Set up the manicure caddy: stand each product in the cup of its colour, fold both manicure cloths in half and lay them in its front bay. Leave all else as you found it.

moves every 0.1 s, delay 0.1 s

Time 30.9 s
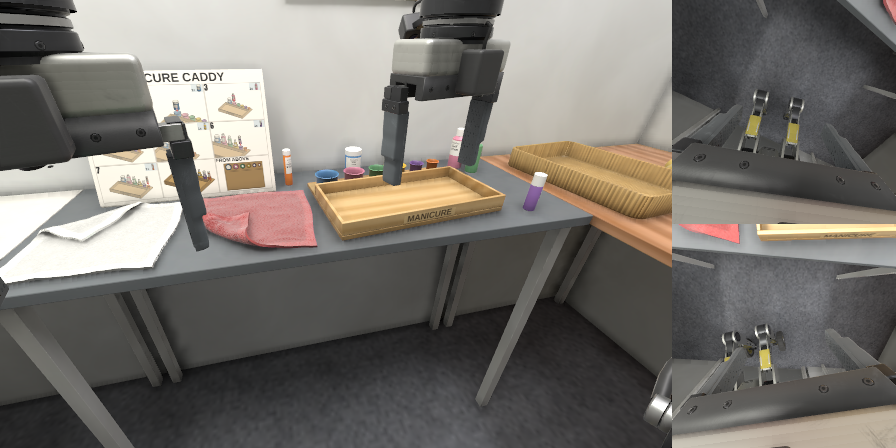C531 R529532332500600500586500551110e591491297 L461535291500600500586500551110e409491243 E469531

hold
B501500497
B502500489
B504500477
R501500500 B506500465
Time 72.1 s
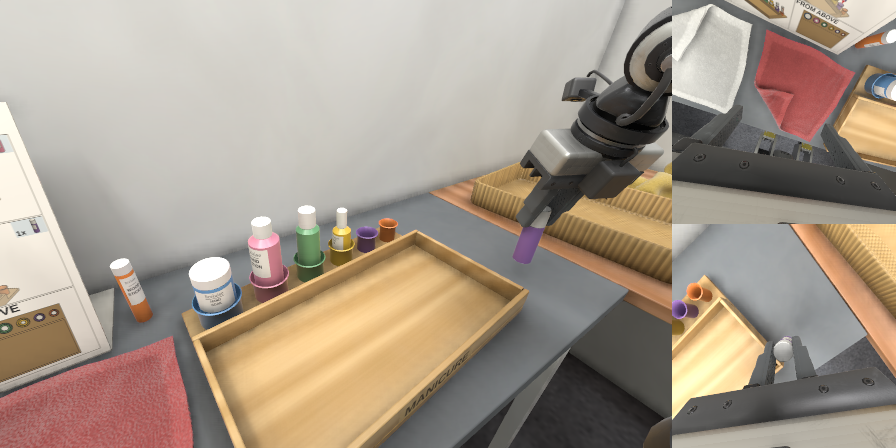C531 R567552339496594534599500512023e619538280 L429535268500600500577500564110e388500213 E469531

R454494519
R453497518
R452499518
R453500518
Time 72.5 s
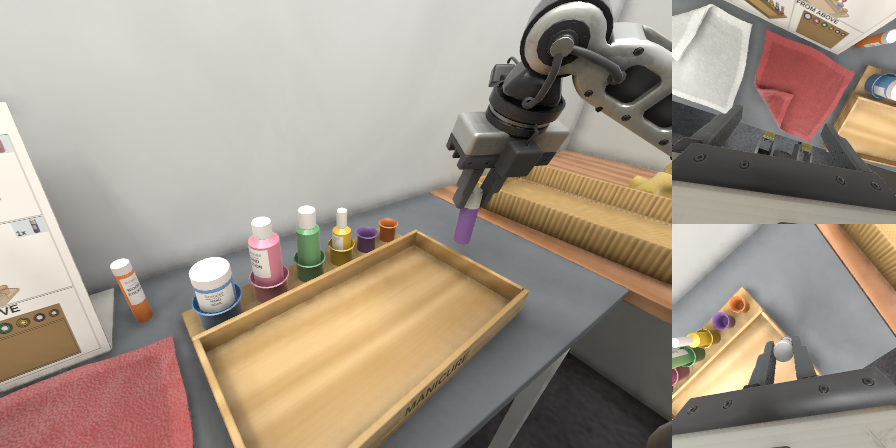C531 R547549347496594534599499512023e608533301 L429535268500600500577500564110e388500213 E469531

R453501518e465491534
R454501518
R456500517
R460502516
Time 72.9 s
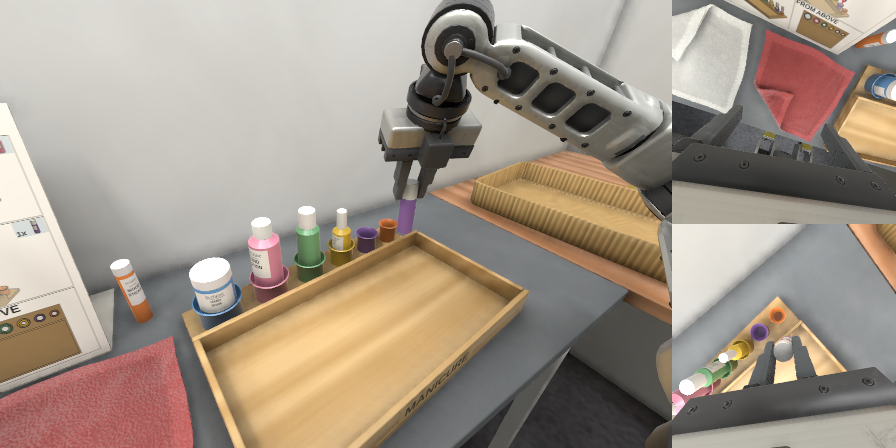C531 R527550355497594534599499512023e593530316 L429535268500600500577500564110e388500213 E469531

R469503512
R479503508
R490501504
hold
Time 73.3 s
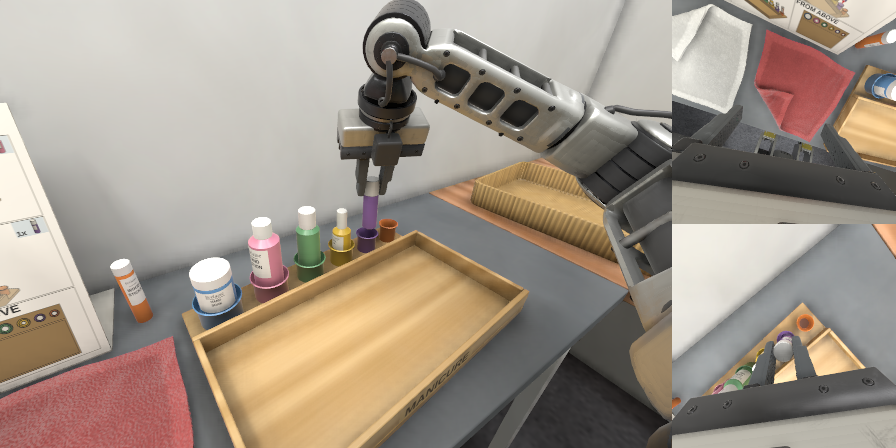C531 R515551360496594534599499512023e581529324 L429535268500600500577500564110e388500213 E469531

hold
hold
R500500500
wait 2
R500507500
R500515500
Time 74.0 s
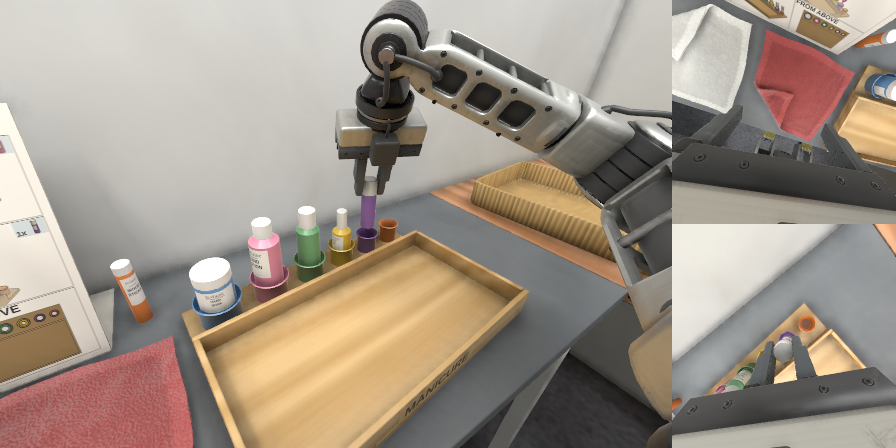C531 R514551360496594534599500512023e580529324 L429535268500600500577500564110e388500213 E469531

R501519500
R501519499
R500517500
R500513500
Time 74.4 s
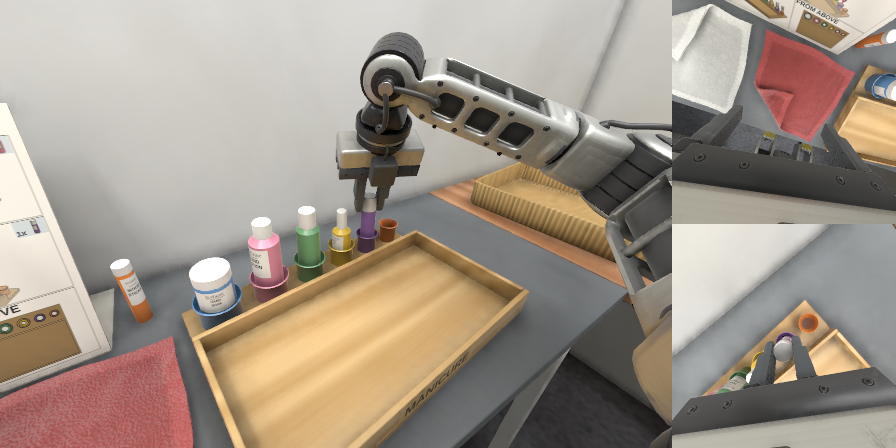C531 R515559360496594534599500512023e582531323 L429535268500600500577500564110e388500213 E469531

R500507500
hold
hold
R500500500500500500512
hold
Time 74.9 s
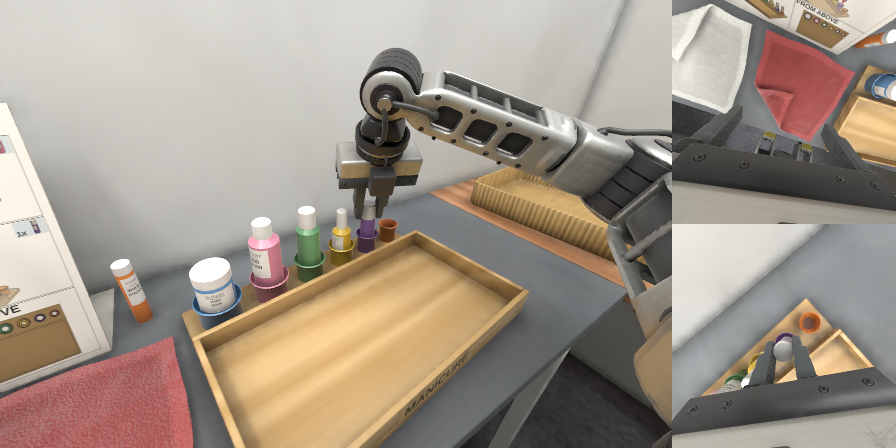C531 R515562360496594534599500512023e583533323 L429535268500600500577500564110e388500213 E469531

hold
hold
hold
hold
R500492500
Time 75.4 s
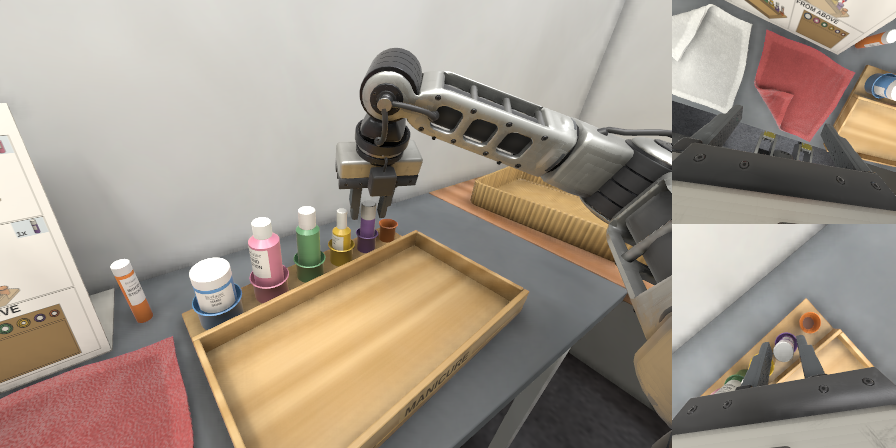C531 R515562360496594534599500512035e583533323 L429535268500600500577500564110e388500213 E469531

R500482500
R498472499
R495467497500499500500
R484469492500498500500e484480505
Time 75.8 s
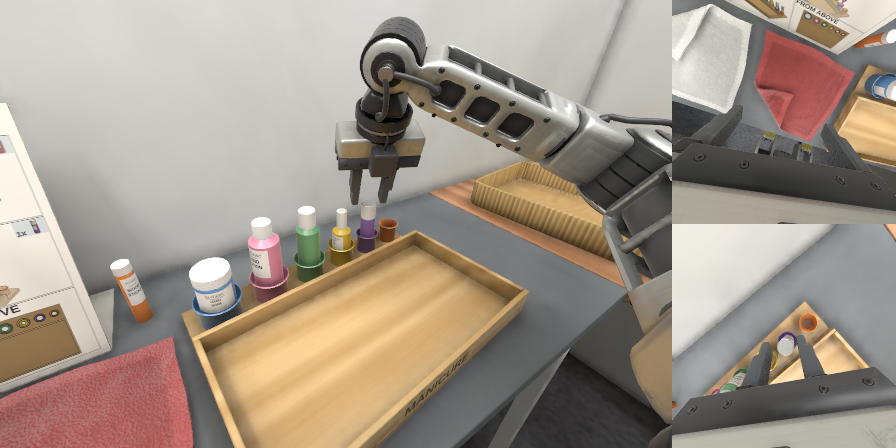C531 R514553360496594535599500512035e581530324 L429535268500600500577500564110e388500213 E469531

R471476487500496500500e479474505
R460487482500494500500e474474505
R455497479500494500500
R453502477500494500500e465487507
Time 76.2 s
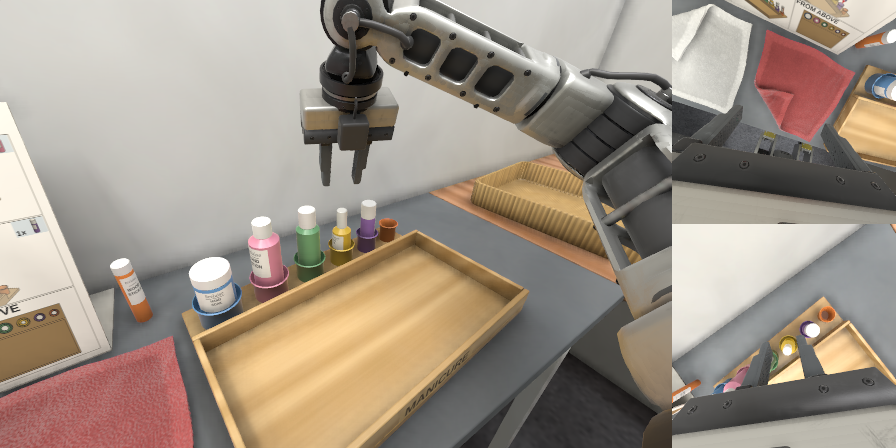C531 R501544353494594534598500519035e572521326 L429535268500600500577500564110e388500213 E469531

R452503477500493500500e464484504
R452502477500493500500
R452501477500493501500
R452502477499493501500
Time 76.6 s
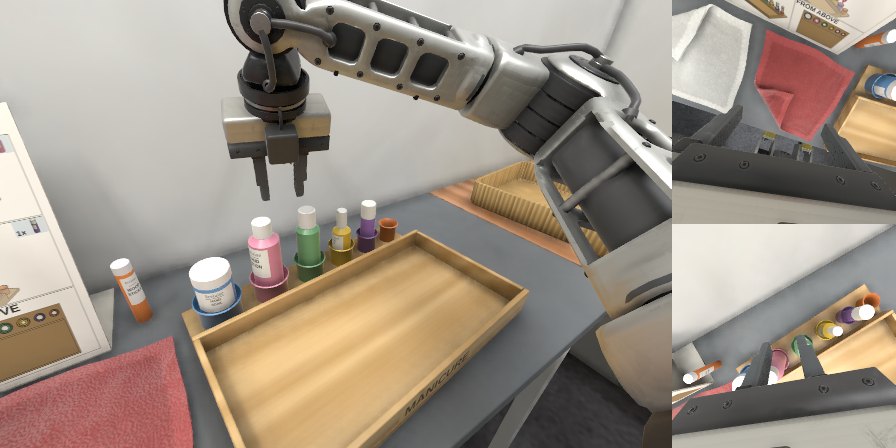C531 R480545343491594534596499528035e556514328 L429535268500600500577500564110e388500213 E469531

R453502477500493500500
R453502477500493500500
R452502478500493500500
R452502478500493501500
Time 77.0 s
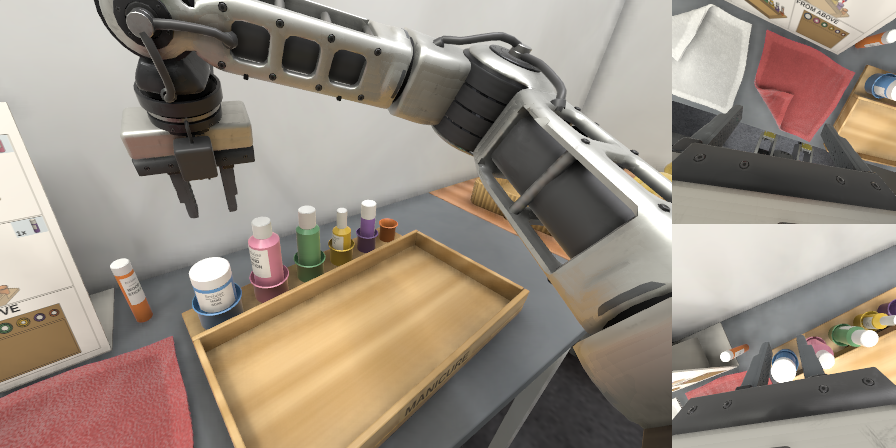C531 R459546334488594532593499538035e538512327 L429535268500600500577500564110e388500213 E469531

R453503478500493501500
R457507479500493500500
R462513482500494500500
R476517488
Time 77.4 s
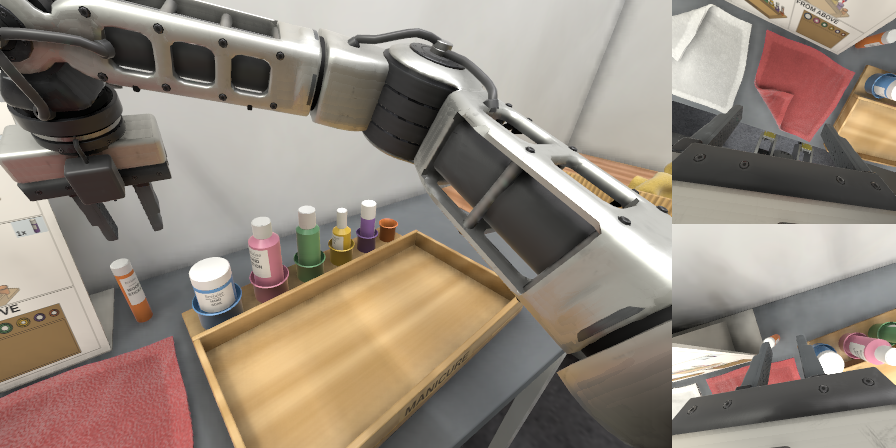C531 R440548324485594530588499547035e519512322 L429535268500600500577500564110e388500213 E469531

R489517495500499501500
R497510499
hold
hold
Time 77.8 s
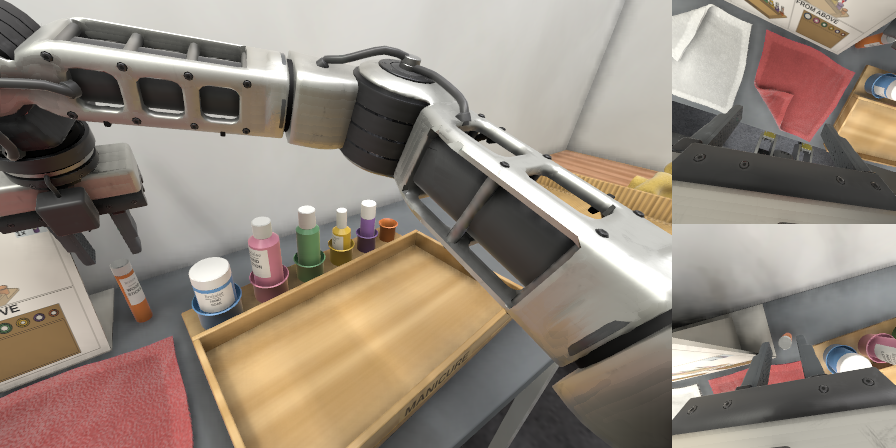C531 R435554322483594530587500549035e513515320 L429535268500600500577500564110e388500213 E469531

hold
hold
R499506501
R498513503
R499520503
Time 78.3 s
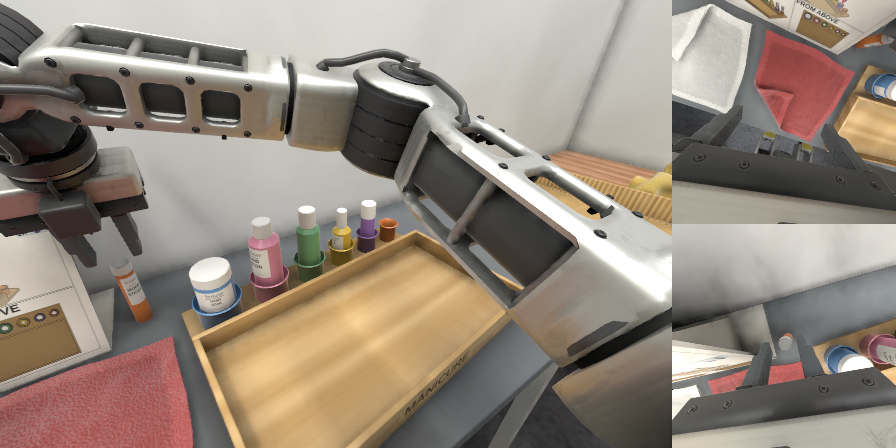C531 R435556322483594530587500549035e514515320 L429535268500600500577500564110e388500213 E469531

R500522501500500500496
R500520500
R500514500500500500485
R500508500
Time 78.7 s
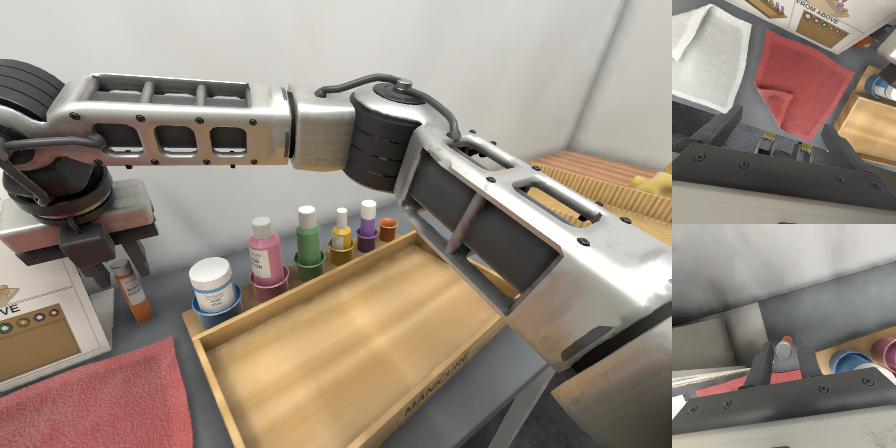C531 R434564323483594530587500549019e514520322 L429535268500600500577500564110e388500213 E469531

R500507500
hold
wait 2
R500498500
R501488500
